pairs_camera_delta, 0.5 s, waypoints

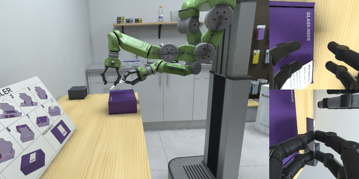R -62 -61 1163, -92 36 -12, -32 -91 -27, 0, tips 18 -5 146, 18 6 146, -18 5 146, -18 -6 145. L -142 -43 1070, -14 96 25, -99 -11 -12, 40, tips 18 28 147, 18 -28 147, -18 -27 146, -18 28 146. Base. Camera 404, -4 -96 -26

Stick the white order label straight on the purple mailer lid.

R: position x=+20 y=+11 z=-23 rotation rx=-0.2 ry=-0.4 rz=-1.1 thumb thumb_x=+0 thumb_y=+15 thumb_z=-9 index index_x=+0 index_y=-23 index_z=-13 middle middle_x=+0 middle_y=-24 middle_z=-14 ring ring_x=+0 ring_y=+22 ring_z=-12 | L: position x=+0 y=+0 z=+0 grip=+1 thumb thumb_x=+0 thumb_y=+0 thumb_z=+0 index index_x=+0 index_y=+0 index_z=+0 middle middle_x=+0 middle_y=+0 middle_z=+0 ring ring_x=+0 ring_y=+0 ring_z=+0 | base forward=+0 left=+0 turn_left=+0.0
